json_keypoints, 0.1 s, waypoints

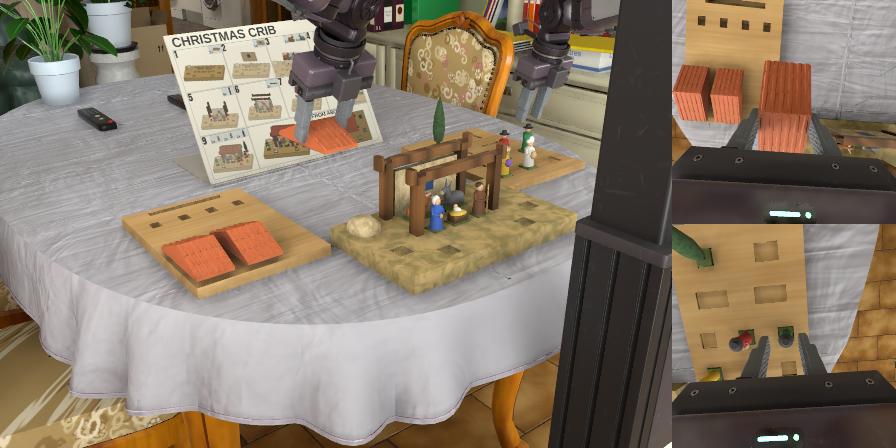R 395 -386 864, 26 0 -97, -2 -100 0, 35. L 325 169 958, 37 -1 -93, -2 -100 0, 57. Base. Camera -487 718 1252, 74 -52 -42, -58 -81 -2
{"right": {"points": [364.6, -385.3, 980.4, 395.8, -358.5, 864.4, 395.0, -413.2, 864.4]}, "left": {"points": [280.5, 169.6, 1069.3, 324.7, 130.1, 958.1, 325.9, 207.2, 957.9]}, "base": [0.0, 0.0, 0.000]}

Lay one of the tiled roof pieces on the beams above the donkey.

{"right": {"points": [365.3, -386.4, 979.8, 396.1, -359.3, 863.8, 395.6, -413.9, 863.8]}, "left": {"points": [251.5, 78.7, 1069.0, 296.8, 44.5, 958.1, 297.2, 111.8, 957.9]}, "base": [-0.3, 0.0, 0.000]}
